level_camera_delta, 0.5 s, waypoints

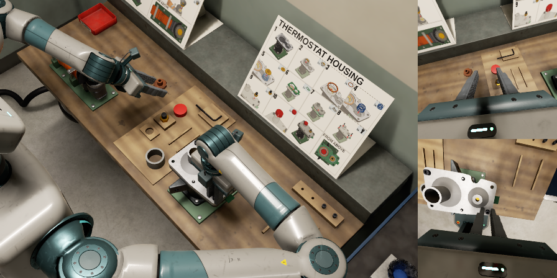R 18 1203 584, 0 100 -1, 68 -1 -73, 18. L -163 1243 986, 52 78 36, 58 -1 -81, 54. Base. Camera 2234, 0 84 54, 100 0 0

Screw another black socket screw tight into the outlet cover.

R500500500500353501500 L500501501500500500500 B500500500
